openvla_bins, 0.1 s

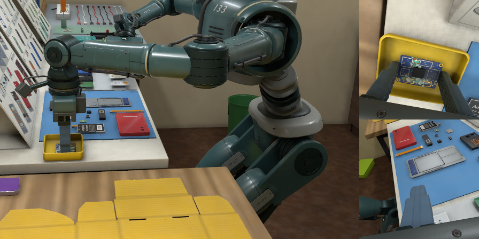R -168 -152 1619, 1 74 -67, -100 -3 -5, 0. L -250 55 1196, -5 94 35, -19 -35 92, 59. Base. Camera 487, 5 -94 -34

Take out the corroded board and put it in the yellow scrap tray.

128 128 128 128 128 128 0 128 127 128 128 128 127 172 128 128 128
